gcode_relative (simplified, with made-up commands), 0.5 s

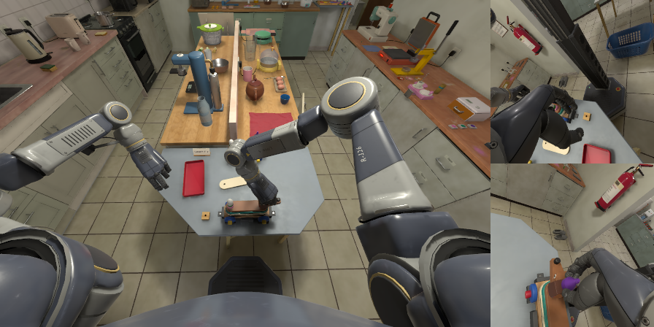R 370 -77 190, 1 0 -100, -60 -80 0, 19, tips 15 27 124, 23 60 126, 6 61 125, -10 43 56, -22 42 51. L 390 304 282, 0 0 -100, 74 67 0, 35, tips 15 -21 124, 24 -72 125, 6 -72 125, -10 -40 66, -22 -39 60. Base. Head 0 54. Camera 107 1 788, 58 0 -82, 0 -100 0

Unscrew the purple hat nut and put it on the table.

T1 G91 G1 X-0.3 Y0.4 Z2.8 A0.0 B0.1 C-17.3 S26.9
T1 M100 (thumb) -0.1 -16.4 3.1
T1 M100 (index) 0.7 13.1 2.9
T1 M100 (middle) 0.5 10.0 2.6
T2 G91 G1 X-0.1 Y0.4 Z-0.1 A0.0 B0.0 C0.0 S35.8
